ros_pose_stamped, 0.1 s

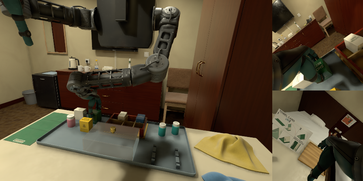R 629 -92 1212, 0 0 -100, 100 0 0, 96, tips 15 -12 123, 21 106 124, 4 106 125, -13 107 122. L 247 -105 863, -2 -1 -100, 100 -2 -2, 54, tips 15 -12 125, 24 -82 126, 6 -81 126, -10 -40 66. Camera 862 239 1204, -94 -18 -30, -20 98 4
right_pose: {position: {x: 0.6292, y: -0.0920, z: 1.2124}, orientation: {x: -0.707, y: -0.707, z: 0.000, w: 0.000}}
right_gripper: {position: 0.0960}
right_thumb: {thumb_x: 0.0149, thumb_y: -0.0120, thumb_z: 0.1231}
right_index: {index_x: 0.0211, index_y: 0.1056, index_z: 0.1242}
right_middle: {middle_x: 0.0039, middle_y: 0.1063, middle_z: 0.1253}
right_ring: {ring_x: -0.0126, ring_y: 0.1067, ring_z: 0.1216}
left_pose: {position: {x: 0.2471, y: -0.1046, z: 0.8626}, orientation: {x: -0.715, y: -0.699, z: 0.009, w: 0.005}}
left_gripper: {position: 0.0540}
left_thumb: {thumb_x: 0.0152, thumb_y: -0.0120, thumb_z: 0.1246}
left_index: {index_x: 0.0236, index_y: -0.0816, index_z: 0.1257}
left_middle: {middle_x: 0.0062, middle_y: -0.0805, middle_z: 0.1257}
left_ring: {ring_x: -0.0099, ring_y: -0.0405, ring_z: 0.0660}

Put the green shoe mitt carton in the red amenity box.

left_pose: {position: {x: 0.2472, y: -0.1045, z: 0.8626}, orientation: {x: -0.715, y: -0.699, z: 0.009, w: 0.005}}
left_gripper: {position: 0.0512}
left_thumb: {thumb_x: 0.0152, thumb_y: -0.0110, thumb_z: 0.1245}
left_index: {index_x: 0.0236, index_y: -0.0766, index_z: 0.1258}
left_middle: {middle_x: 0.0062, middle_y: -0.0804, middle_z: 0.1256}
left_ring: {ring_x: -0.0099, ring_y: -0.0404, ring_z: 0.0654}
